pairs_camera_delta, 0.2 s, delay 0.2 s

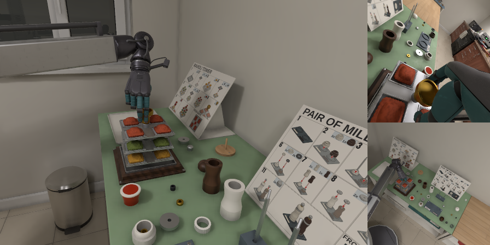R -131 -29 735, -8 90 43, 10 44 -89, 61, tips 15 10 122, 24 86 123, 6 86 123, -8 31 78, -18 32 70. Base. Camera 452, 4 -92 -40

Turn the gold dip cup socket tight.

position x=+8 y=-9 z=-4 rotation rx=-1.4 ry=-10.4 rz=-6.6 thumb thumb_x=+0 thumb_y=+0 thumb_z=+0 index index_x=+0 index_y=+0 index_z=+0 middle middle_x=+0 middle_y=+1 middle_z=+0 ring ring_x=+0 ring_y=+0 ring_z=+0 little little_x=+0 little_y=+0 little_z=+1 | base forward=+0 left=+0 turn_left=+0.0
